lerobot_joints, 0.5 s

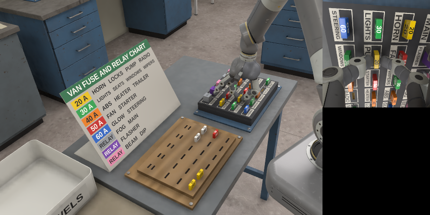R joints 8 25 -14 116 6 42 -64, 537 -154 45, 10 4 -99, 94 33 10, 10, tips 0 -17 174, 30 96 176, 0 16 177, -30 94 176. Torso joints 723. Camera -207 689 799, 69 -43 -58, -58 -81 -9
{"j1.pos": 8.5, "j2.pos": 25.3, "j3.pos": -13.5, "j4.pos": 115.7, "j5.pos": 5.6, "j6.pos": 42.1, "j7.pos": -64.2, "grip.pos": 7, "thumb_x.pos": 0.0, "thumb_y.pos": -17.3, "thumb_z.pos": 173.9, "index_x.pos": 30.3, "index_y.pos": 96.5, "index_z.pos": 176.0, "middle_x.pos": 0.0, "middle_y.pos": 16.0, "middle_z.pos": 176.9, "ring_x.pos": -30.3, "ring_y.pos": 94.3, "ring_z.pos": 176.3, "t1.pos": 723.1}

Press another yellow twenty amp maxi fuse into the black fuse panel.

{"j1.pos": 6.3, "j2.pos": 20.7, "j3.pos": -14.6, "j4.pos": 116.4, "j5.pos": 2.1, "j6.pos": 46.1, "j7.pos": -62.2, "grip.pos": 11, "thumb_x.pos": 0.0, "thumb_y.pos": -21.8, "thumb_z.pos": 175.6, "index_x.pos": 30.3, "index_y.pos": 121.3, "index_z.pos": 159.6, "middle_x.pos": 0.0, "middle_y.pos": 19.0, "middle_z.pos": 177.9, "ring_x.pos": -30.3, "ring_y.pos": 118.3, "ring_z.pos": 161.1, "t1.pos": 723.2}
